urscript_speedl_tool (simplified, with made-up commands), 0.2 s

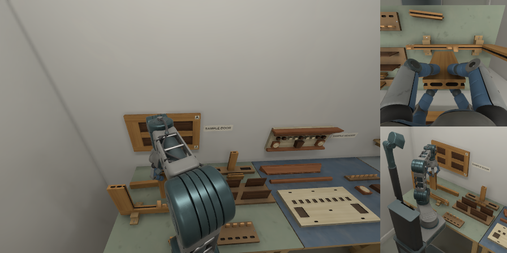R -110 484 381, 1 100 0, -75 1 67, 28, tips 0 -23 156, 24 0 156, 0 23 156, -24 0 157. Base. Camera 784, 0 52 86, 100 0 0

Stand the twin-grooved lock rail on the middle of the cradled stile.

speedl(in_tool([0.147, 0.062, 0.074, 0.00, 0.00, 0.00]), a=5)
rq_move(234)
set_thumb([0.000, 0.000, 0.000])
set_index([0.000, 0.000, 0.000])
set_middle([0.000, 0.000, 0.000])
set_ring([0.000, 0.000, 0.000])
set_base([0.000, 0.000, 0.00])
